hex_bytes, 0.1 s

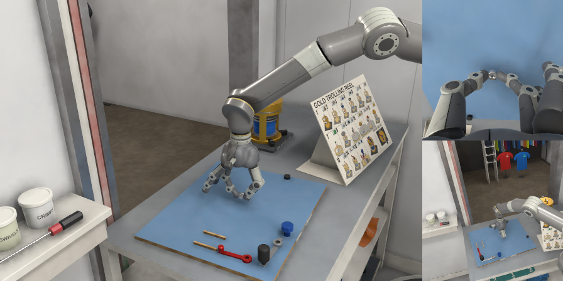R 65 670 1080, 0 100 0, -88 0 48, 15, tips 0 -20 175, 30 107 169, 0 18 178, -30 107 170. Base. Camera 1522, -2 41 91, 100 4 0

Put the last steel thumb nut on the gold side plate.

8027FA7CF800800800FEA8008008008007E180C8008008008007E2812800800800
